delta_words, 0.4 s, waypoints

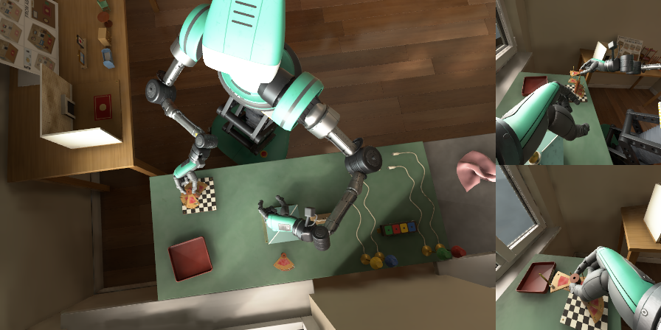R -233 1071 95, 9 68 -73, -99 2 -11, 8, tips 16 28 124, 16 59 125, 7 45 63, -10 42 56, -22 41 51. L 74 985 53, -21 67 71, 96 0 28, 28, tips 15 -17 124, 15 -77 125, 6 -44 74, -10 -40 66, -21 -39 59. Base. Camera 2022, 0 98 18, 100 0 0

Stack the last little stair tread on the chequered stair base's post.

R down 6 ccw 1 close 8t502517495i502485495m500500500r500500500l501499501 L up 1 open 1t500499500i500499500m500500499r500500500l500500500 B500500500
